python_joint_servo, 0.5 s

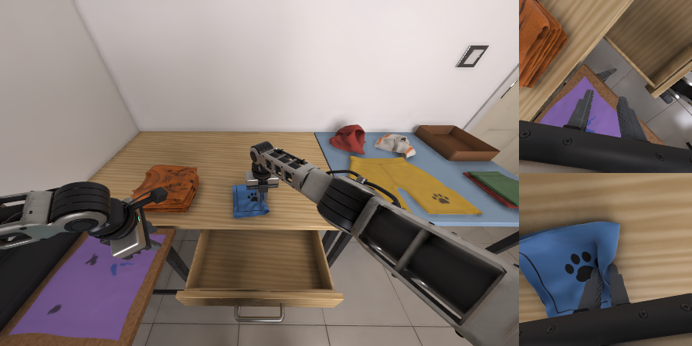R joints 64 -9 -65 28 53 -80 29, 556 -9 814, 0 0 -100, 10 -99 0, 12. L joints 71 77 -91 136 59 -72 4, 341 270 913, 26 0 -97, -84 -49 -22, 36. Torso joints 450. Base. Head 0 42. Camera 123 0 1330, 74 0 -67, 0 -100 0
right.servo_j([1.120, -0.161, -1.137, 0.489, 0.925, -1.398, 0.505])
right.gripper.move(0.012)
left.servo_j([1.233, 1.336, -1.593, 2.369, 1.022, -1.263, 0.065])
left.gripper.move(0.036)
torso.move(0.450)
base.move(0.000, 0.000, 0.000)
head.move(-0.001, 0.732)

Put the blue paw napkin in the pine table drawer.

right.servo_j([1.128, -0.197, -1.135, 0.437, 0.924, -1.382, 0.497])
right.gripper.move(0.000)
left.servo_j([1.233, 1.336, -1.593, 2.368, 1.024, -1.263, 0.064])
head.move(-0.003, 0.732)
